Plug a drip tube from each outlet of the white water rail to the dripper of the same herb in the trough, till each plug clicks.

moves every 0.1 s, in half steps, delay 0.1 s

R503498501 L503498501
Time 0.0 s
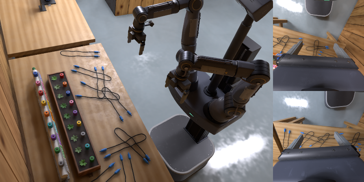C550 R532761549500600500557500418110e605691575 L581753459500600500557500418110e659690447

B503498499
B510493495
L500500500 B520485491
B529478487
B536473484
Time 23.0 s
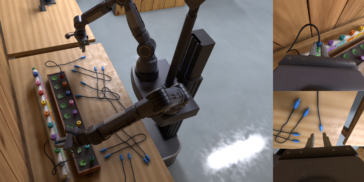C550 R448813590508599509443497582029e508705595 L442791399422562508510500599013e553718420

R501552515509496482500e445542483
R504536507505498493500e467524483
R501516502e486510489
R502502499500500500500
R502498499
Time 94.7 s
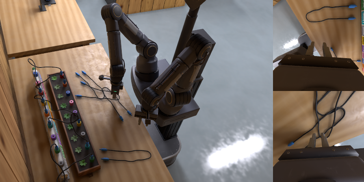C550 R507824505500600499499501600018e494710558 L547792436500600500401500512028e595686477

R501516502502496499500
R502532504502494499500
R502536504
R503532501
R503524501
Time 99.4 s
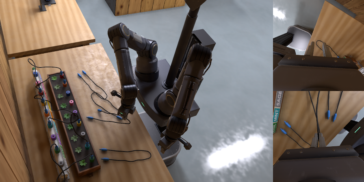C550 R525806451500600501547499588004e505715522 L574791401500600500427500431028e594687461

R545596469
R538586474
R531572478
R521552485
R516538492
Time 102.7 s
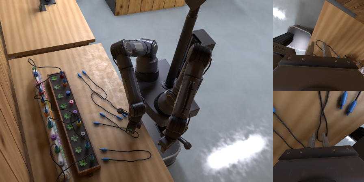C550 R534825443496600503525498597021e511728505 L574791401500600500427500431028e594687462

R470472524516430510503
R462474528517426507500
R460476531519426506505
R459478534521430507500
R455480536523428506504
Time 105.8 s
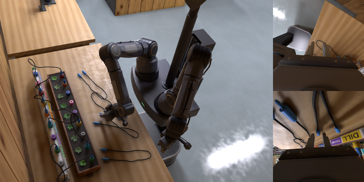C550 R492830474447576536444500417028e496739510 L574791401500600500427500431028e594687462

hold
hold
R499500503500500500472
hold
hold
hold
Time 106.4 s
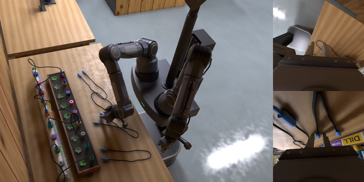C550 R492832474447576536444500417028e496741509 L574791401500600500427500431028e594687462

hold
hold
hold
hold
R519486497497500499500
R540468491496500496500
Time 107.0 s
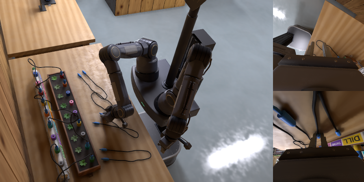C550 R492832474447577536444500417014e496741509 L574791401500600500427500431028e594687462

R559450488486500489500
R570436487474502479500
R563430495459504467500e467444581
R553426503444506456500e444444624
R529434512442508451500
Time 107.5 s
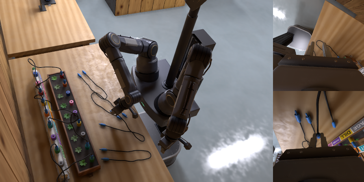C550 R508816470464592515441490420014e495729519 L574791401500600500427500431028e594687462

R507440519441512449500
R483446524443516448500
R464454527447516448500
R444462526449518447500
R430470526452520448500
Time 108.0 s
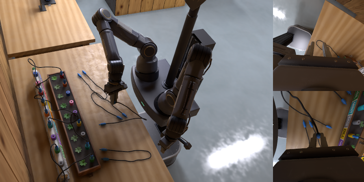C550 R507803475504595469426482435013e481725565 L574791401500600500427500431028e594687461

R412476526453522445500
R396480525455524446500
R382488523469520460500
R377498519485514479500
R377510513494508492500
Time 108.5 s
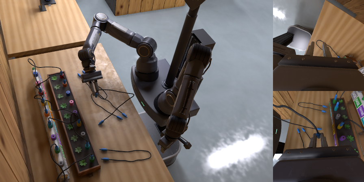C550 R478797483532565431410499457013e477756599 L574791401500600500427500431028e594687461

R381518508
R396524503500500500500
R411530497
R439534495
R462534495
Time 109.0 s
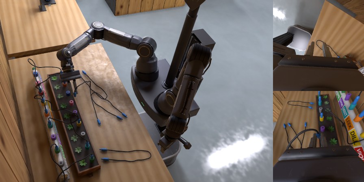C550 R449803484532562429409500459013e473769593 L574791401500600500427500431028e594687462

R482520496
hold
hold
R503498501
hold
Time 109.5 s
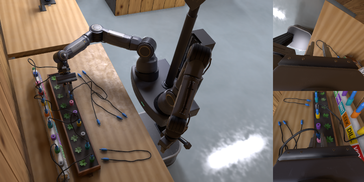C550 R445807484532563429409500459013e472772589 L574791401500600500427500431028e594687462

hold
R502498499
hold
hold
hold
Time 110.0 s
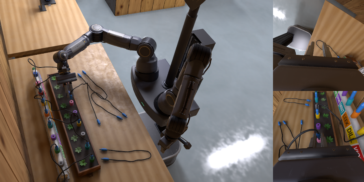C550 R445807483532563429409500459013e472772589 L574791401500600500427500431028e594687462

hold
hold
hold
hold
hold
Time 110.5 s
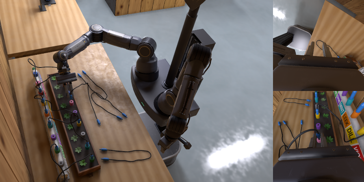C550 R445807483532563429409500459013e472772589 L574791401500600500427500431028e594687462

R504510500
R504522498
R502524499
R502520499
R501520502
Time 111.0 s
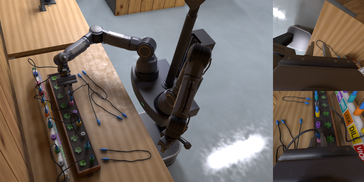C550 R446811483532563429409500459013e472774589 L574791401500600500427500431028e594687462

R501522502503500501500
R502532504505500502500
R502538504508500503500
R500546504511500504500
R501546506511500504500
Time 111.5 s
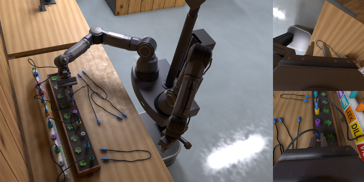C550 R445814483531563429409499459013e472776589 L574791401500600500427500431028e594687461

R501548506
R501546506
R500534504510500502500
R502522504506500499500
R504510503504500498500
R503500501502498499500
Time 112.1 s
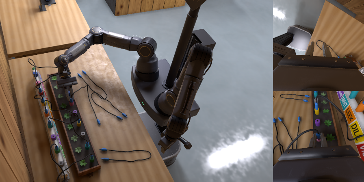C550 R445814483531563429409499459013e472776589 L574792401500600500427500431028e594687461

R503498501
R503498501499500498500
hold
R503498501500500500500
R503498501500500500516
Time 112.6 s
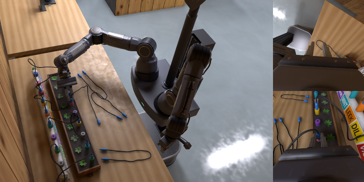C550 R445814483532563429409499459013e472776589 L574791401500600500427500431028e594687462

hold
R503500501
hold
R501498502
R500496504
R499490507
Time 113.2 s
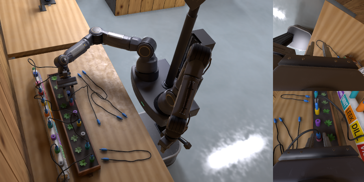C550 R445815483532563429409500459029e472776589 L574791401500600500427500431028e594687462

R496476518
R496464527503504496500
R500464522511518481500
R508468512519530466500
R517476503525540456500
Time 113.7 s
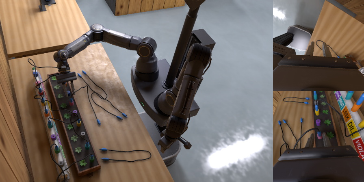C550 R445808488531563429407506465029e473772592 L574791401500600500427500431028e594687462

R524480495529546450500
R531484487529548450500e504444496
R538490481529548450500e503458492
R546494475529550450500e499476489
R548498471529550452500e499474485
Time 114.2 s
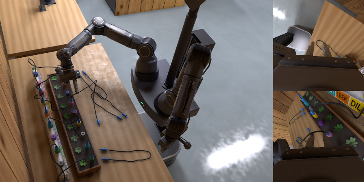C550 R451804485532566432416552512029e473759592 L574791401500600500427500431028e594687462

R551504468529552452500e498480483
R552506465528550453500
R554508464529552452500e499470471
R552510465528552453500e498476470
R553514467528552453500e499474467
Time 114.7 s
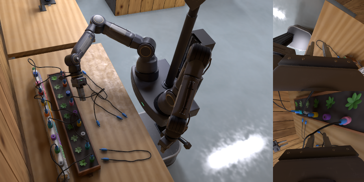C550 R465805476531570436464571560029e473752586 L574791401500600500427500431028e594687462

R551516468529552454500e497480463
R549518469529552456500e498482465
R548520471529554454500e498486465
R543520474529556456500e501482462
R538524477529556456500e501484462
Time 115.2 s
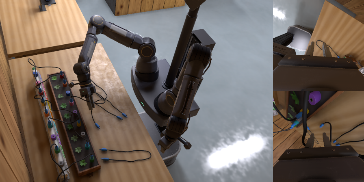C550 R478810467531573439529554579029e472746577 L574791401500600500427500431028e594687462

R533526481529556456500e501488462
R529528486528554457500e499494467
R521526489524550463500e500496473
R514524493521540470500e500498478
R510526497514526479500e499504480
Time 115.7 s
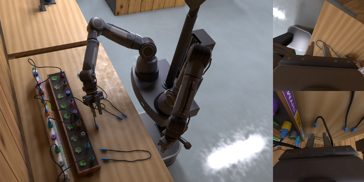C550 R486817461531576442580512559029e473743567 L574791401500600500427500431028e594687462

R506526499506514490500e497508486
R504518500503506496500e498506492
Re499502498
hold
hold
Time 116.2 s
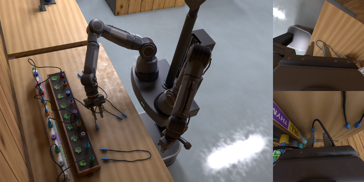C550 R488823460531577444588500548029e472744564 L574791401500600500427500431028e594687462

hold
hold
hold
R498502483500508500500
R495504467500516500500
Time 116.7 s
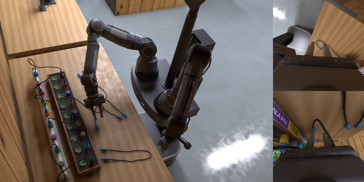C550 R488823460531577444588500548029e472744564 L574791401500600500427500431028e594687462

R495504460500520500500
R495506462498520501500
R496514478
R499524494500504500500
R500530500
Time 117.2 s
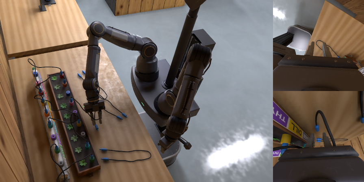C550 R486825451522576439594500535029e474742555 L574791401500600500427500431028e594687462

R503530501
R501524502
R501516502
R501508502
hold
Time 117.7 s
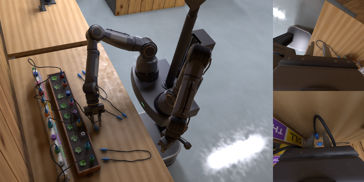C550 R486832451522577440594500534029e472746553 L574791401500600500427500431028e594687462

hold
R501500502500500500490
R501500502500500500490
R501500502500500500490
R501500502500500500480
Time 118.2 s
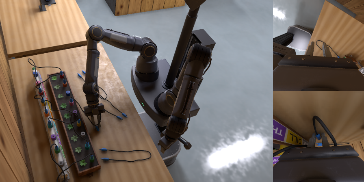C550 R486832451522576439594500534019e472746553 L574791401500600500427500431028e594687462

hold
hold
hold
hold
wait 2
R510478506503500501500
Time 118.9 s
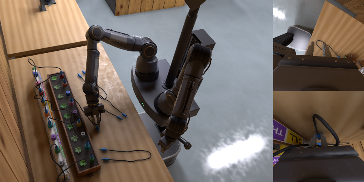C550 R486832451522576439594500534014e472746553 L574791401500600500427500431028e594687462

R515454513508500503500
R514430524521500510500
R509416536537500515500
R498404550553498521500
R481398561564498529500
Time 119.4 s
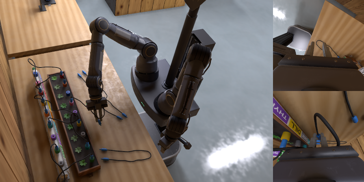C550 R488819456517586452594501534014e481727551 L574791401500600500427500431028e594687462

R463400570566494538500
R448410575563488545500
R431420577561482546500
R416426578563478545500
R404436577564476542500
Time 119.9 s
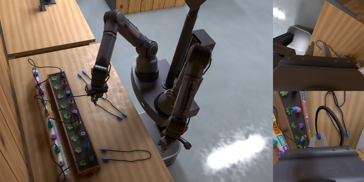C550 R477794475485599507589511545014e500708543 L574791401500600500427500431028e594687462

R393446576564474539500
R387458570562472534500
R383468565555472529500
R379478558539472521500
R376488556523470511500
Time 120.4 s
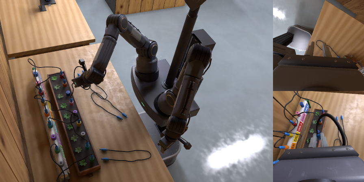C550 R449781494448571548571505570014e502710535 L574791401500600500427500431028e594687462

R378498548509470504500
R379508540501470502500
R378522532501466502500
R386536522501464502500
R403546506500472500500
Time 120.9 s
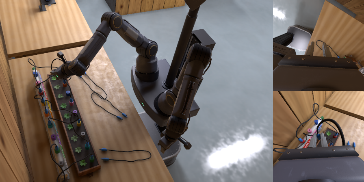C550 R415781505433563538549500587014e495713543 L574791401500600500427500431028e594687462

R429546488498482501500
R448532477
R462516479
R480506488
hold
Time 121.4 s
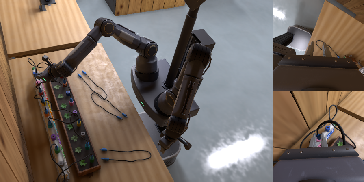C550 R396791503427563528536500593014e486724542 L574791401500600500427500431028e594687462

hold
R501498502
hold
hold
R500502500503500510500
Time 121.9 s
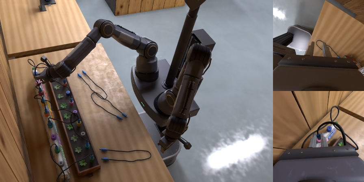C550 R395791502427563528536500593014e486724541 L574791401500600500427500431028e594687462

R500506500504500518500
R500512500
R501516502500500504500
R502522504
R504524503
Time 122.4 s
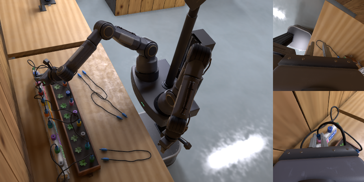C550 R395793502422556529536501593014e486725539 L574791401500600500427500431028e594687462

R504532500499500494500
R504542500497498490500
R504548500496498488500
R506554499496500487500
R504550498
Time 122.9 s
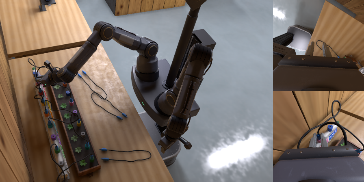C550 R395797502422556529536502593014e485727538 L574791401499600500427500431028e594687461

R505544497
R504530498498498492500
R502516499500498496500
R500502500501498497500
R500492500500498500500
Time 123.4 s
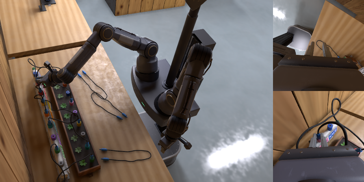C550 R395797502423556529536501593013e485727538 L574791401500600500427500431028e594687461

R500488500
hold
hold
hold
R500494500501500502516
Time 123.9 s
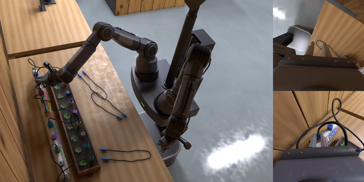C550 R395797502423557529536500593013e485727538 L574791401500600500427500431028e594687462

R500498500500500500500
R502498499
hold
R504500500
R509496500
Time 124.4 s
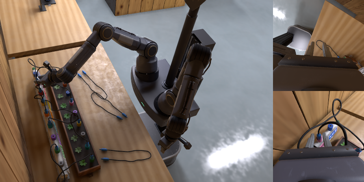C550 R395797502423557529536500593029e485727538 L574791401500600500427500431028e594687462

R522484496
R539472489
R556458483
R569450477
R582440472
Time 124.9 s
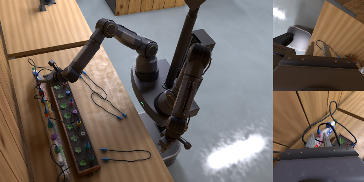C550 R405790499423557529535500594029e489721539 L574791401500600500427500431028e594687462

R589434469
R592432469498500496500
R596436472496500488500
R606452474486502467500
R614474474474502448500
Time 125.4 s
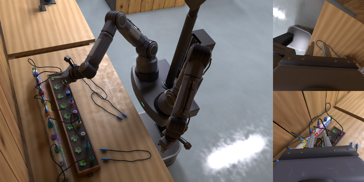C550 R430773490427563527535501594029e501708541 L574791401500600500427500431028e594687462

R623496474471500443500
R627516477473502442500
R625532477477502445500
R623542477478502448500
R619552478478502451500
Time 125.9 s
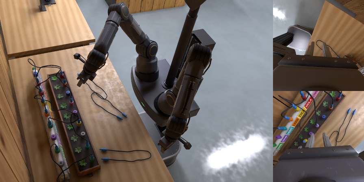C550 R463776482469595508538505592029e503703551 L574791401500600500427500431028e594687462

R611558480479502454500
R609566481482502455500
R606570480482502455500
R601576483481504454500e449544510
R597580483481504454500e424574514
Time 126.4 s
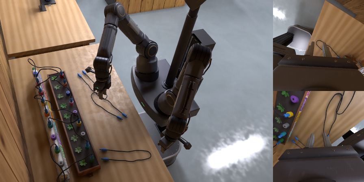C550 R493793476510599490542505591029e498706554 L574791401500600500427500431028e594687462

R590584484482502451500e408602513
R584584485481502449500e406624514
R567576487481502454500e416638520
R551568490483502457500e432638521
R529552495488502472500
